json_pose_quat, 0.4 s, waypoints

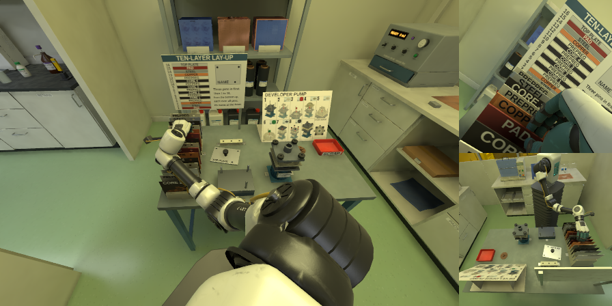R 612 -414 189, 32 -36 -88, 58 -66 48, 6, tips 15 37 124, 21 58 126, 4 58 125, -13 59 122, -28 60 110. Base. Head -52 46. Camera 42 -66 706, 43 -55 -72, -78 -62 0
{"arm": {"position": [0.612, -0.414, 0.189], "rotation": [0.231, 0.906, 0.344, 0.088], "gripper": 0.006, "thumb": [0.015, 0.037, 0.124], "index": [0.021, 0.058, 0.126], "middle": [0.004, 0.058, 0.125], "ring": [-0.013, 0.059, 0.122], "little": [-0.028, 0.060, 0.110]}, "base": [0.000, 0.000, 0.000], "head": [-0.902, 0.799]}

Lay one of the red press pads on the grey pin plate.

{"arm": {"position": [0.612, -0.414, 0.186], "rotation": [0.232, 0.906, 0.344, 0.088], "gripper": 0.000, "thumb": [0.016, 0.040, 0.123], "index": [0.021, 0.050, 0.125], "middle": [0.004, 0.053, 0.125], "ring": [-0.013, 0.053, 0.122], "little": [-0.027, 0.052, 0.110]}}
